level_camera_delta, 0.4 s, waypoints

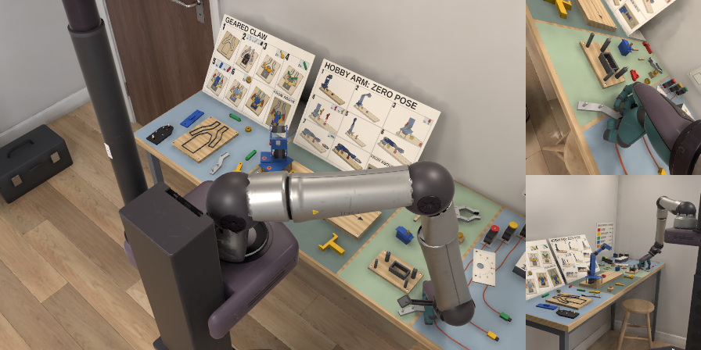R 385 1250 718, 0 100 0, 13 0 99, 14, tips 17 27 107, 17 67 108, 6 44 74, -10 40 66, -21 39 60. Base. Camera 1248, -2 72 70, 100 3 0

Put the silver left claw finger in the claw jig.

R500502500500499500499t500500500i499500500m500500500r500500499l501500499 B500500500
